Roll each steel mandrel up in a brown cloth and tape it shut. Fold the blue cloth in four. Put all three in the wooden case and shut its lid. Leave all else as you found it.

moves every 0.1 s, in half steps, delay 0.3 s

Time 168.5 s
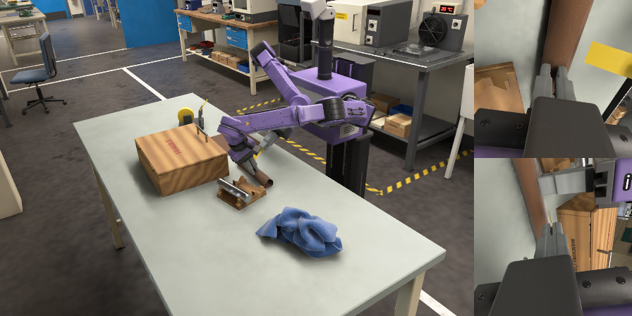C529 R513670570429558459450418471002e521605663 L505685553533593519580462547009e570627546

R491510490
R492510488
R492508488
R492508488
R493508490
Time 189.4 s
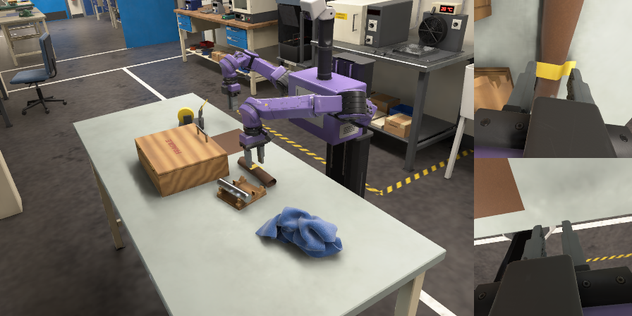C529 R484673681500600500449501586024e507634760 L507683563500600500586500551043e588619539

L507510502
L502510501
L498506499
L493504496
L490504493
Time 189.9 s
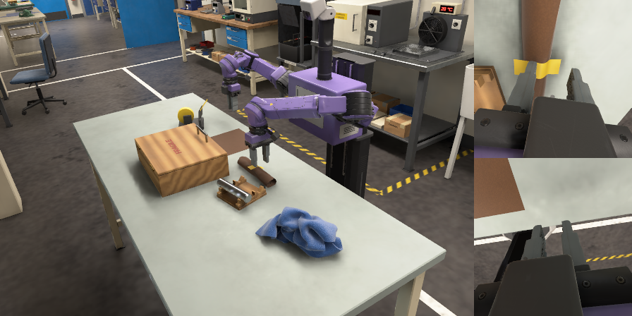C529 R484673681500600500449501586024e507634760 L511684565500600500586500551043e590620538

L487504491
L485504492
L485504492
L485504492
L488506493
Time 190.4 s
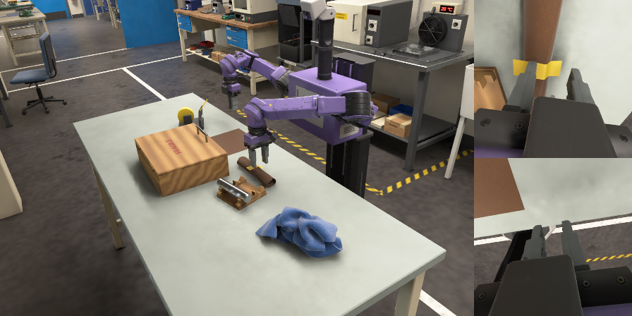C529 R484673681500600500449501586024e507634760 L509684564500600500586500551043e588620539

L488506493
L488506493
L488506493
L485506492
L488510493
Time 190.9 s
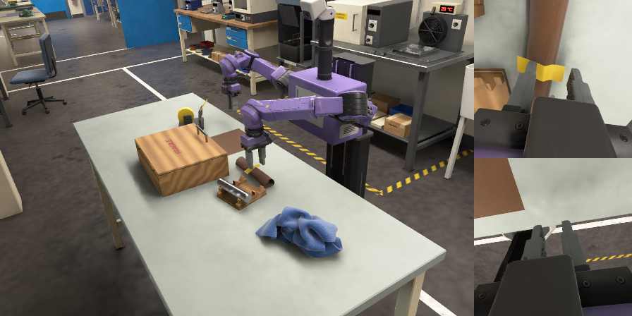C529 R484673681500600500449501586024e507634760 L506685563500600500586500551043e586620539

L490512495
L493514496
L495516497
L498518499
L500520500
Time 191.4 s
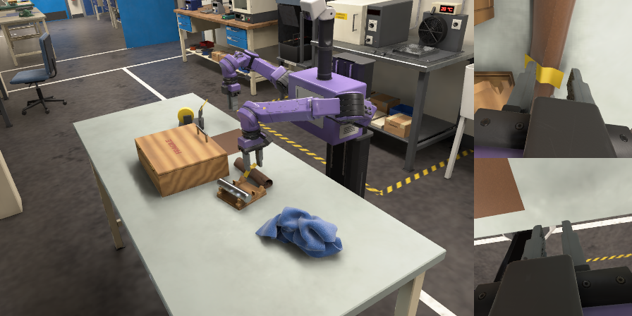C529 R484673681500600500449501586024e507634760 L503686561500600500586500551043e584621540

L500518500
L502516501502500499495
L500512500
L499506498
hold
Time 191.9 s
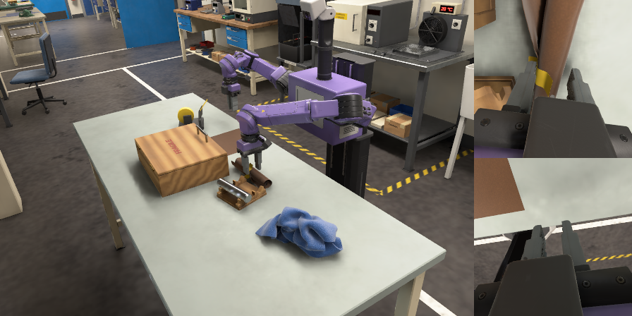C529 R484673681500600500449501586024e507634760 L503689561500600499586501551043e583622540

hold
hold
L500500500500500500462
hold
hold
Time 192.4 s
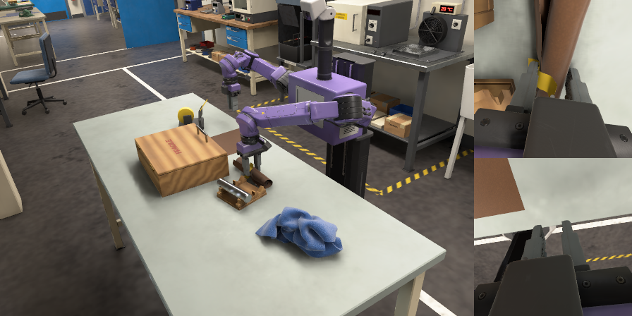C529 R484673681500600500449501586024e507634760 L502690560500600500586500551038e583623540

L501500502
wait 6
L501500502500500500512
L501500502500500500513
L501496502
L500492500
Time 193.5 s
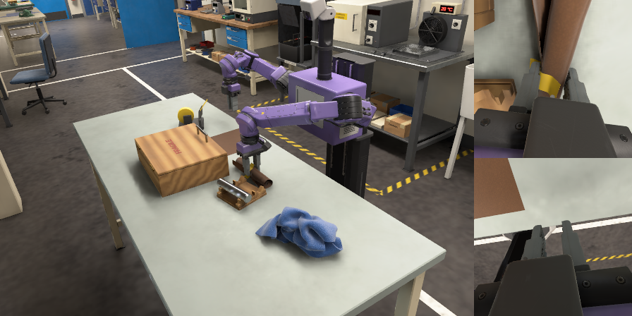C529 R484673681500600500449501586024e507634760 L502690560500600500586500551034e583623540

L499486498
L499482498500500500503
L499478498e500498500
L499474498500500500497
L498472499
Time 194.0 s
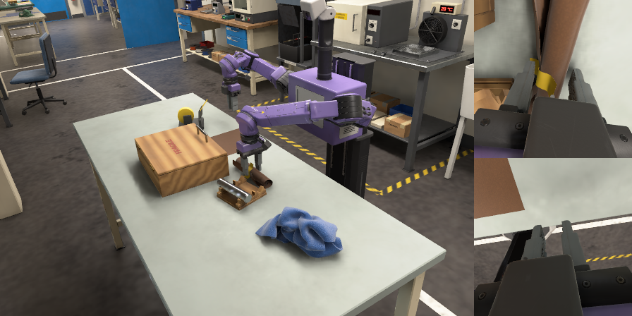C529 R484673681500600500449501586024e507634760 L502689560500600500586500551050e583622540

L498468499500500500493
L496470499
L495474497500500500489
L493484496
L493492496500500500487
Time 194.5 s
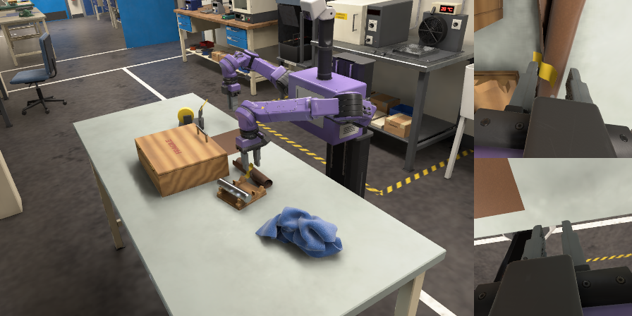C529 R484673681500600500449501586024e507634760 L502683560500600500586500550040e583620541

L493500496
L495502495500500500494
L495502495
hold
L498502499
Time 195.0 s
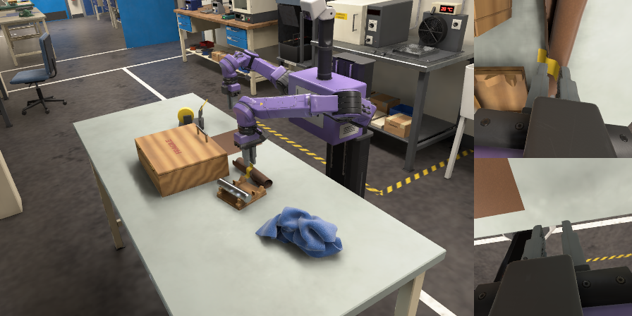C529 R484673681500600500449501586024e507634760 L500680559500600500586500550009e582620542

hold
hold
hold
L502500501500500500509
L505500503500500500526
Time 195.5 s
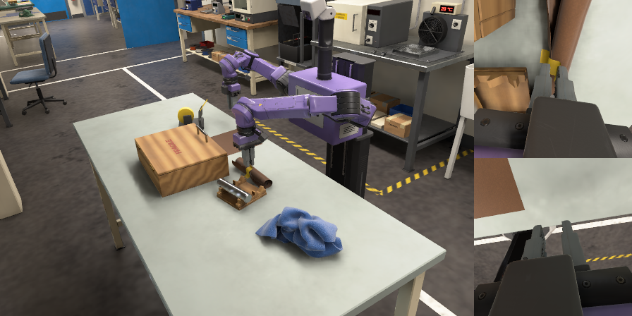C529 R484673681500600500449501586024e507634760 L500681559500600500586500550010e582620542

L510500505
L515500508500500500509
L517500508
L517500508
L517504508
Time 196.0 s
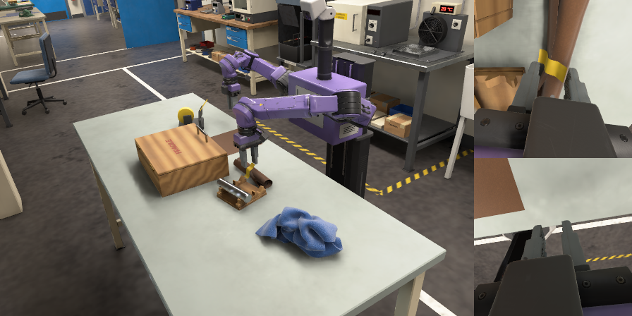C529 R484673681500600500449501586024e507634760 L501681560500600500586500550045e583619541

L515510510
L513514509
L512516507
L509516504
L507514502e502510493
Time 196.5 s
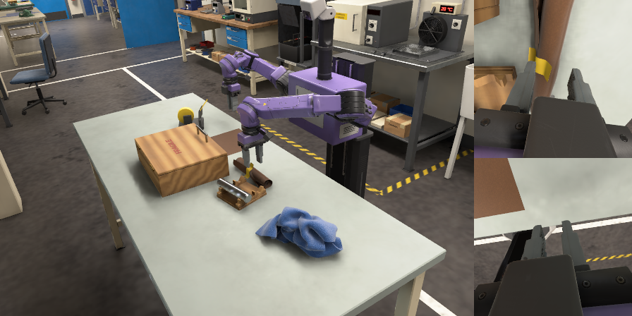C529 R484673681500600500449501586024e507634760 L504682562500600500586500550045e585619540

hold
L502506501
L505504503
L507502504
L510502505
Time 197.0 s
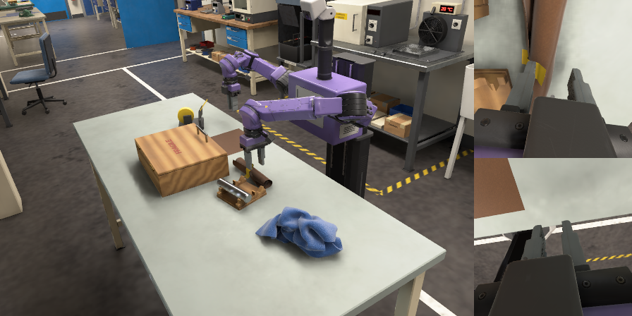C529 R484673681500600500449501586024e507634760 L506684562500600500586500550045e586620539

L510502507
L512502507
L513504509
L512504507
L513504509
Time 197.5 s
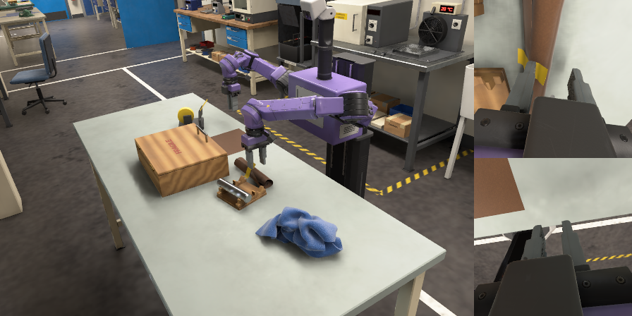C529 R484673681500600500449501586024e507634760 L508684563500600500586501551045e588620539

L512504507499500498500
L510504507
L510504507
L510504507
L512504507
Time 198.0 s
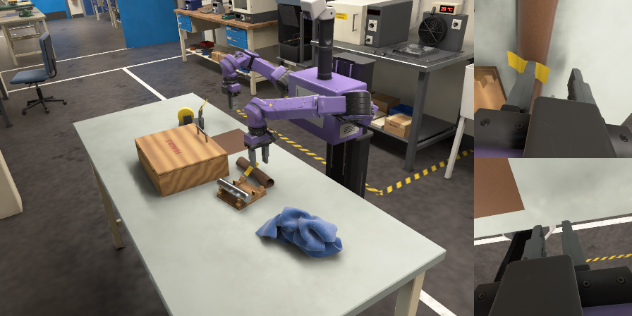C529 R484673681500600500449501586024e507634760 L510684565499600499586501551045e589619538

L512504507
L512504507
L512504505
L510506505
L509504504
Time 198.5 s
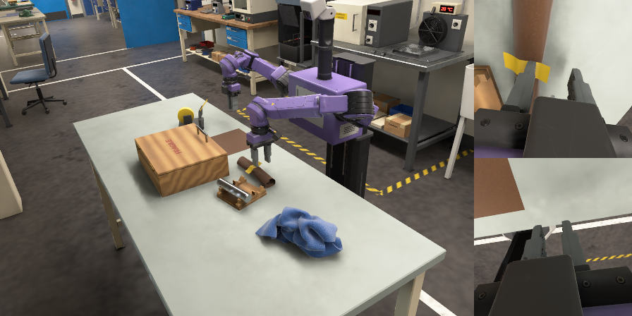C529 R484673681500600500449501586024e507634760 L512684566500600499586501551045e591619538

L505498503
L498492499
L483490490
L470490484e480506504
L463500479
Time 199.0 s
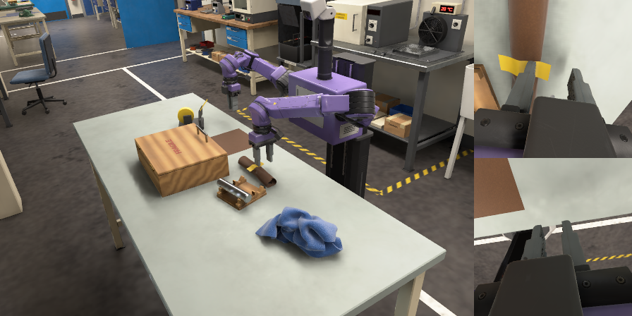C529 R484673681500600500449501586024e507634760 L514684567500600499586500551045e592618538

L465508479
L477520484
L488526493
L497532497
L500530500501500502494
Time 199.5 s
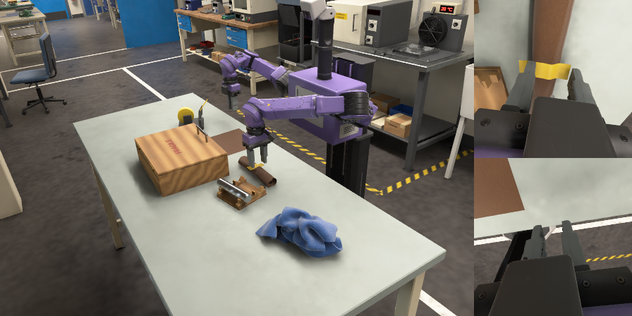C529 R484673681500600500449501586024e507634760 L507684563501600500586500550045e587620539

L500524500
L500514500
hold
hold
hold
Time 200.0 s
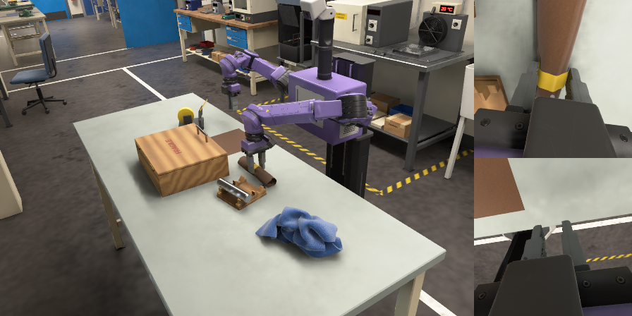C529 R484673681500600500449501586024e507634760 L507690563500600500586500550039e586622538

L500502500500500500490
L500502500500500500490
L502500499500500500490
L502500499500500500490
L502500499500500500490
hold
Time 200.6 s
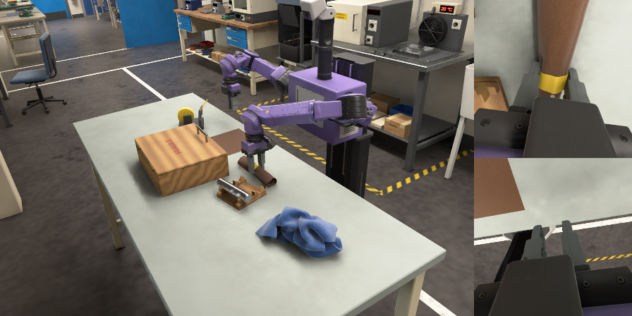C529 R484673681500600500449501586024e507634760 L507690563500600500586501550034e586622538

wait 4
L501500502499500498516
L501500502501500498518
L500494500
L500486500
L500474500
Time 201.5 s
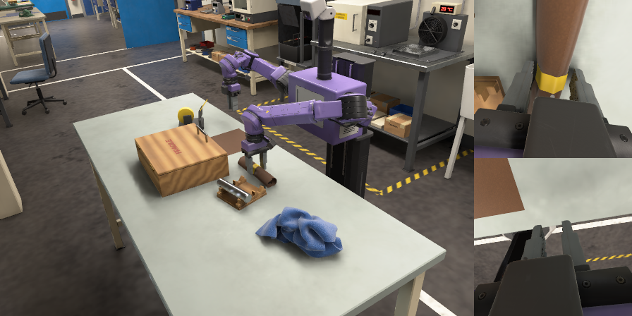C529 R484673681500600500449501586024e507634760 L507690563500600500586500550052e586622538

L500466500500500500504
L500460500
L499460498e504490505
L496462495e503492503
L494466487498498501500e501494504
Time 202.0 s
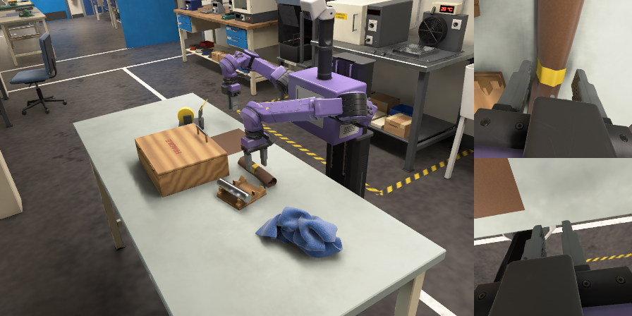C529 R484673681500600500449501586024e507634760 L507685563500600500586500550056e587620539

L487466475497496503500
L479466462497494503500
L474466451497494505500
L470468444495492505500
L466472439496492507500
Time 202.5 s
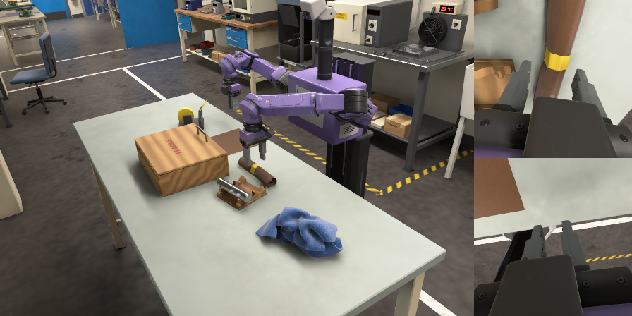C529 R484673681500600500449501586024e507634760 L505677559499600499585501552056e587618540

L465476435496490507497
L467482437495492505497
L470486440495492505500
L471492444495492505500e484512501
L474498445495492505500e483516499
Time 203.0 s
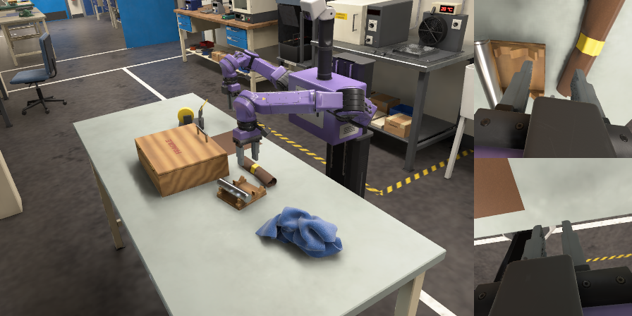C529 R484673681500600500449501586024e507634760 L498671547495600496582506557053e584618542

L474504445497492505500
L473504443497492505500
L476506444497492503500
L476508446497492503500
L477510450497492503500
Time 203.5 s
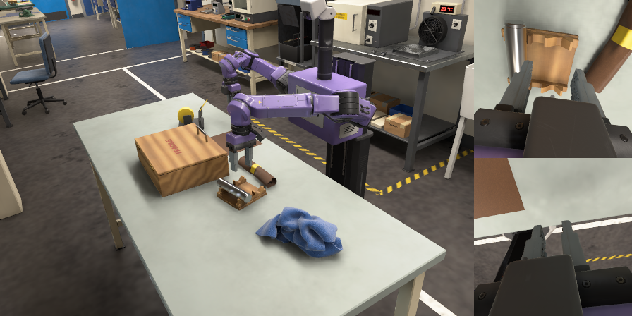C529 R484673681500600500449501586024e507634760 L492671534492600494578510562053e580621542

L479510454497492503500
L483512463497494503500
L487512475
L491516484
L493522490
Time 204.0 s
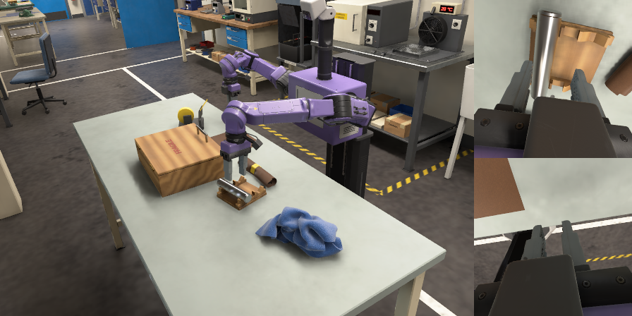C529 R484673681500600500449501586024e507634760 L487673524491599492574512566053e574624544

L494530493
L495538495
L497542497
L497540497
L499532498
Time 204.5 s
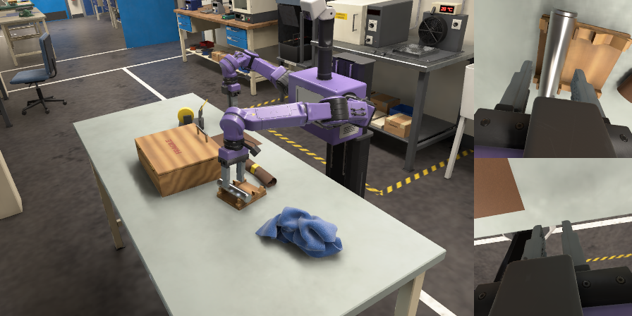C529 R484673681500600500449501586024e507634760 L485678521491599491574513566053e573626544

L499524498e502516493
L500514500
hold
hold
L500500500
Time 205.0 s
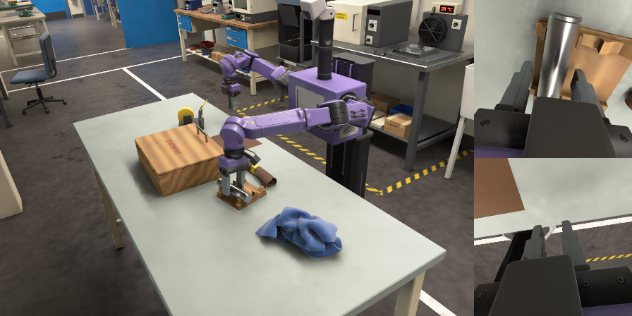C529 R484673681500600500449501586024e507634760 L485685521491599491574513566053e573629543

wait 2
L500500500500500500460
L500500500500500500460
L500500500500500500460
L500500500500500500490
L500500500500500500490
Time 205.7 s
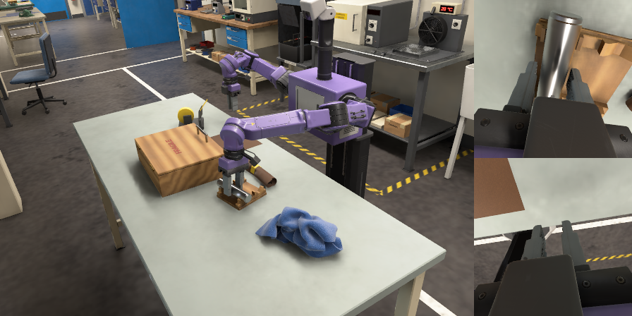C529 R484673681500600500449501586024e507634760 L485685521491599491574513566032e573630543

L500500500500500500490
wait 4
L500494500
L500488500
L502476501
L502464501
L505452505
L506450507
L506450507
L508460506
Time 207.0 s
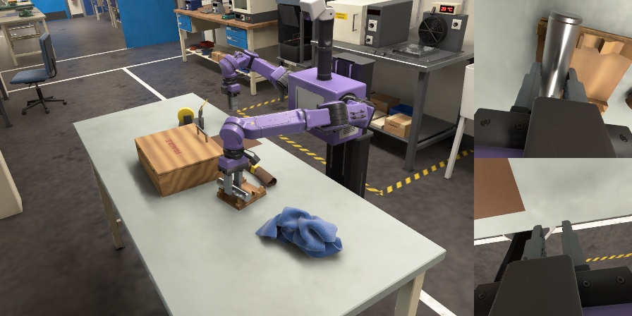C529 R484673681501600500449501586024e507634760 L485682521491599491574513566032e573628543

L512468511
L521478521500502500500
L533482536502504499500
L544484552
L552486566503506497500e554484478
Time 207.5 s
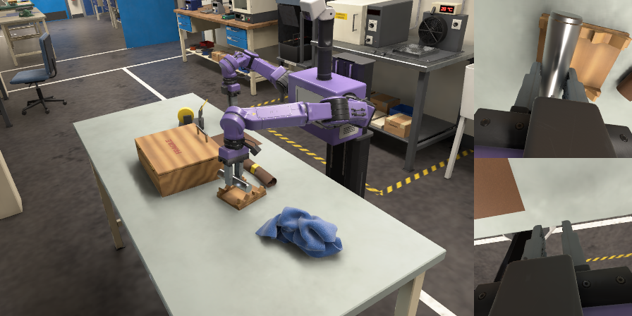C529 R484673681501600500449501586024e507634760 L487675522491599491574513566032e575624543

L557486577503508497500e555484480
L559488583505508495500
L556488586505508495500
L549490584505508495500
L538492583503508497500
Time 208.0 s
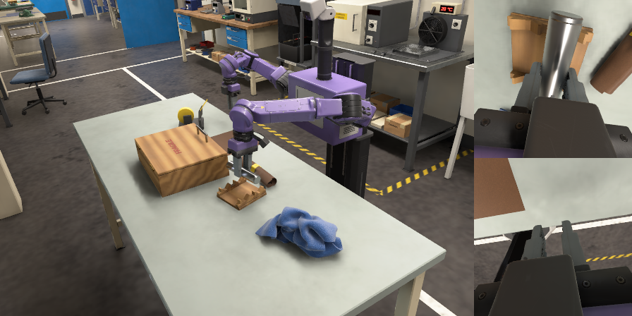C529 R484673681501600500449501586024e507634760 L496673534491599493577511563032e586621539

L527494580503508497500
L515494581503506497500
L504494588503506495500e482486516
L496494597503506495500
L489496607503508495500
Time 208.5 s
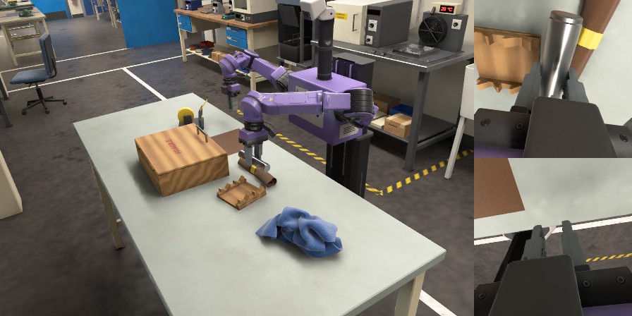C529 R484673681501600500449501586024e507634760 L505673551494600496580507559032e591617540

L484496611503508497500
L479496614501508498500
L477498617501506498500e443484547
L473498618501506498500
L471498616503504497500
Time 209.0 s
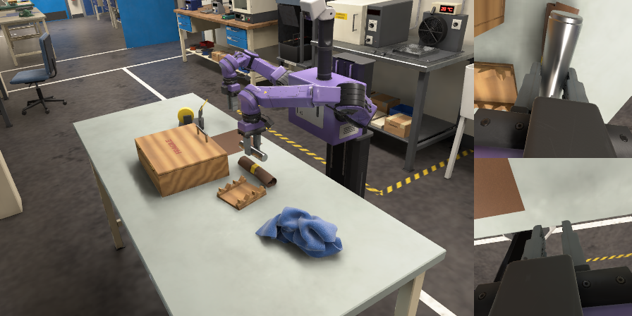C529 R484673681500600500449500586024e507634760 L503673573497600498583503555032e582613546

L469500609501504498500
L468500605502504499500e440498561
L467500595
L468500586502502499500
L468502578
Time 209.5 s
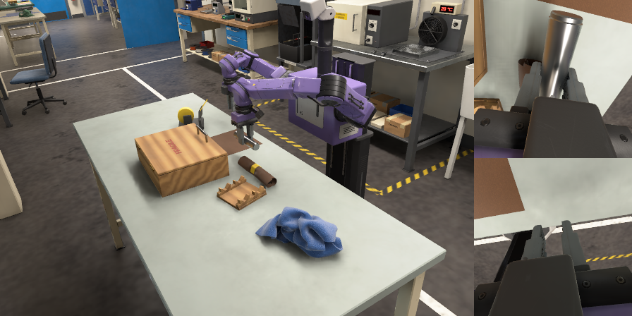C529 R484673681500600500449500586024e507634760 L496674597500600499586501552032e569610559

L468506571
L468508569
L467510568e459520553
L469514565
L469516561
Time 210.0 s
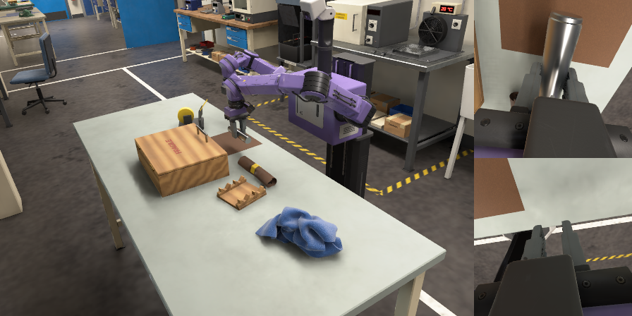C529 R484673681500600500449501586024e507634760 L489676615500600500586500551032e559612572

L472518554
L474518547
L479518537
L485516527
L490516515
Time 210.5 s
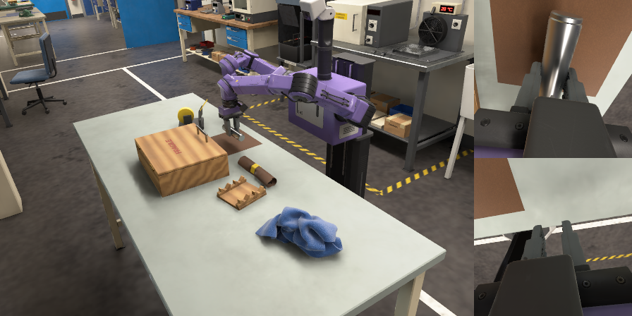C529 R484673681500600500449501586024e507634760 L483681629500600500586500551032e551617583

L494516508
L497516505
L499516504
L501512502
L501508502
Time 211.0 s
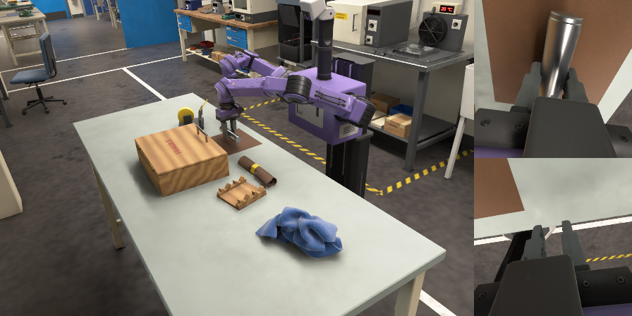C529 R484673681500600500449501586024e507634760 L480686634500600500586500551032e549620587

hold
hold
hold
hold
hold
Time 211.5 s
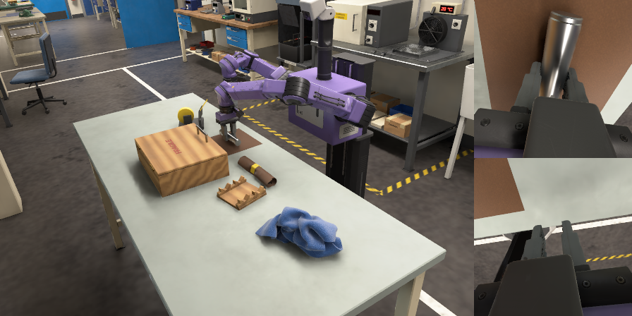C529 R484673681501600500449501586024e507634760 L479689634500600500586500551032e548621587

hold
L504492499
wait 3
L502494501
L502496501
L502500501500502500500
L502502499
L502502499
L502500499
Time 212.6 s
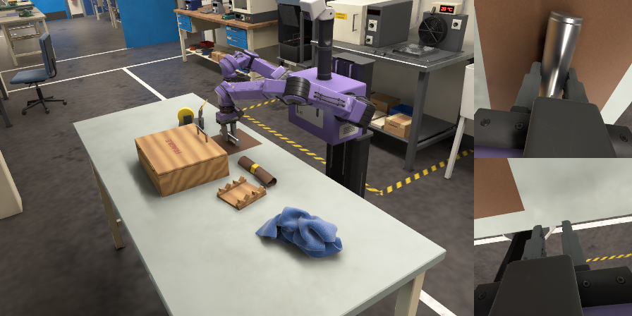C529 R484673681501600500449501586024e507634760 L479689634500600500586500551032e548621587

L502500501
L502500501
L502502501
L502502499
L500502500
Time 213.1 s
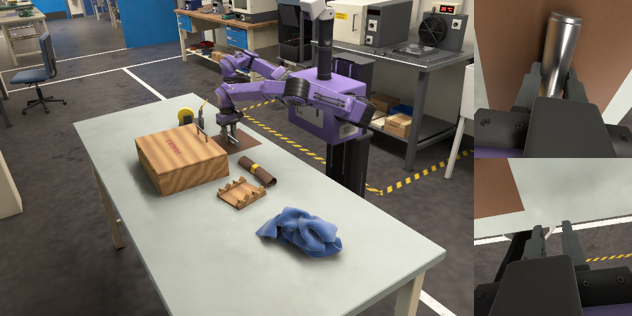C529 R484673681501600500449501586024e507634760 L480691634500600500586500550032e548621587

L502494499500500500500
hold
hold
hold
hold
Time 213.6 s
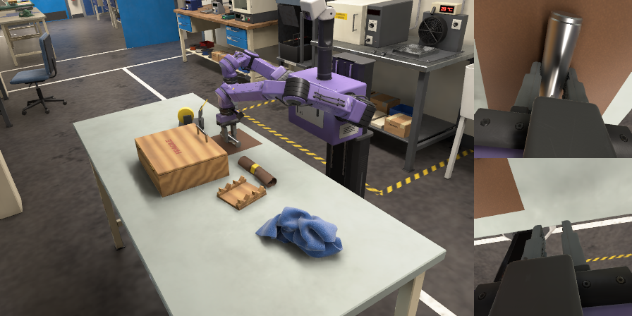C529 R484673681500600500449501586024e507634760 L480691634500600499587500550032e548621587

hold
L500496500
L500502500501500502510
L500502500501500502504
hold
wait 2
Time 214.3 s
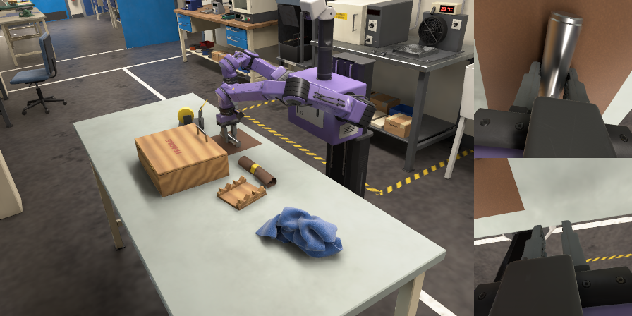C529 R484673681500600500449501586024e507634760 L480691634500600500586500550042e548621587

hold
hold
hold
L502500499500500500508
hold
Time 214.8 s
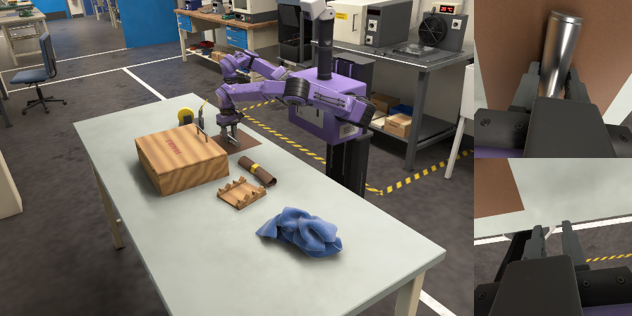C529 R484673681500600500449501586024e507634760 L480691634500600500587501550036e548621587

hold
L500500500
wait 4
L498500501
hold
hold
hold
L502490499
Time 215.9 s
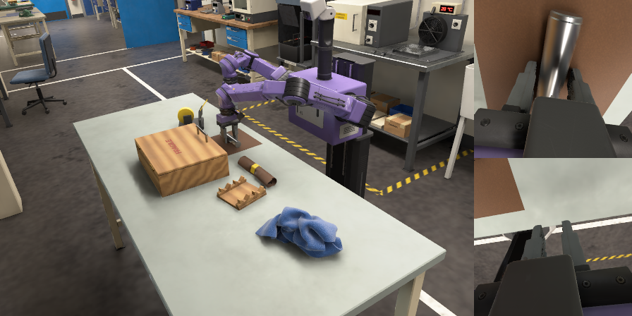C529 R484673681500600500449501586024e507634760 L480692634499600500587501550044e548622587

L502478499
L500462500
L500452500
L500452500
L500460500
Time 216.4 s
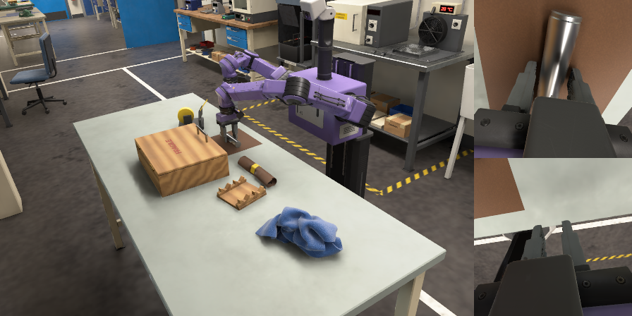C529 R484673681500600500449501586024e507634760 L480689634500600500587500550044e548620587

L502474499500496500500
L506484498499494498500
L512492497499488498500
L517494493500484500497
L523494493500478500500
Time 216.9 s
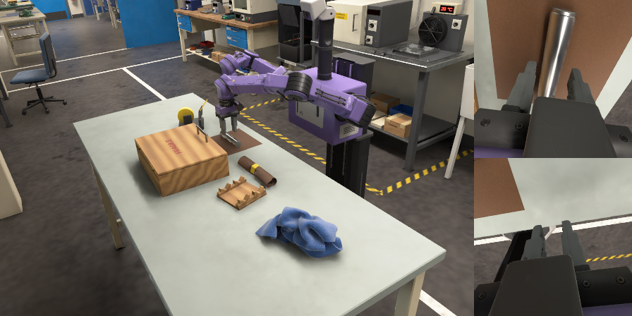C529 R484673681500600500449501586024e507634760 L480681634500600500586500552044e550617588

L527494492500472500500e516480483
L531496491500466500500
L533496491502462499500
L537496490502460499495
L538496489501458498494
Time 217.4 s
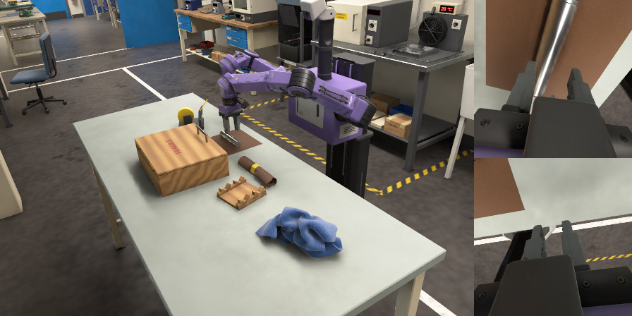C529 R484673681500600500449501586024e507634760 L484680633500600500576501565042e553613586

R501500498 L540496488499456498500
R501502498 L541498490499454498500
R503504495 L541498490500452500500
R504506493 L539498491500452500497
R507506488 L537498492500454500500e530472496
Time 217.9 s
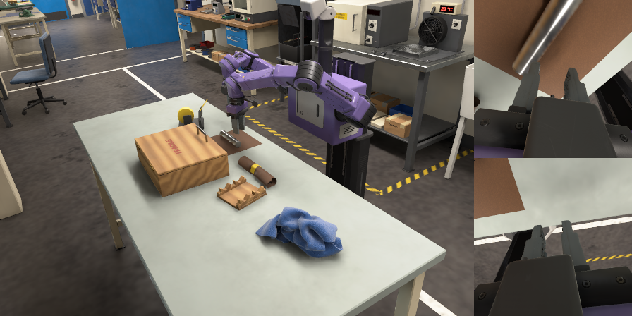C529 R484673681500600500449501586024e507634760 L493679631500600500551500586035e559606583

R506508486 L535498492499456498500
R508510483 L533500493501458498500
R508514483 L530500496499460498497
R509516481 L529500498500460500500
R511516480 L527502499500462500500
